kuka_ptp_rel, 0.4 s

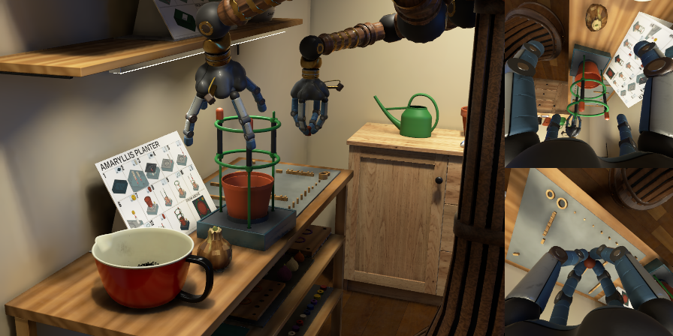R joints 45 78 -101 118 74 -86 -14, 569 -138 227, 1 0 -100, 3 100 0, 15, tips 0 -15 179, 16 -1 179, 1 20 179, -18 0 178. L joints 100 113 -107 113 130 -59 -122, 471 556 397, 13 -37 -92, 46 85 -28, 195, tips 0 110 179, 110 0 179, 0 -110 179, -110 0 179. Torso joints 494. Base. Camera -415 1949 775, 48 -83 -29, -86 -50 0

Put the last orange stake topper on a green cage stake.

R: PTP_REL {A1 -9.47, A2 1.64, A3 5.87, A4 0.28, A5 4.32, A6 -4.26, A7 10.14}
R: GRIP(0.7)
R: SET_index({index_x 0.4, index_y 1.5, index_z -0.1})
L: PTP_REL {A1 0.05, A2 0.07, A3 0.06, A4 0.10, A5 0.02, A6 0.02, A7 0.05}
